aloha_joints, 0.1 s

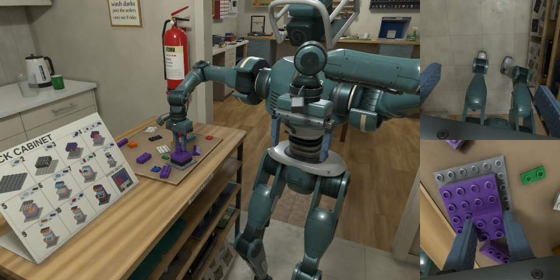R joints 97 108 -109 133 -100 82 23, 248 -419 75, 0 1 -100, 4 -100 -1, 30. L joints 118 40 -93 108 -64 98 -110, 393 140 302, 0 0 -100, 0 -100 0, 110. Torso joints 427. Base. Camera 989 372 613, -69 -58 -43, -64 77 -1
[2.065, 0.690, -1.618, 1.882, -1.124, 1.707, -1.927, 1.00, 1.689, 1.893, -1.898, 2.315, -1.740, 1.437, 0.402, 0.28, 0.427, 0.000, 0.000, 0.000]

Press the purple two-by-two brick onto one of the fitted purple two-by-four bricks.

[2.065, 0.686, -1.618, 1.877, -1.124, 1.708, -1.928, 1.00, 1.678, 1.886, -1.917, 2.307, -1.755, 1.412, 0.404, 0.00, 0.426, 0.000, 0.000, 0.000]
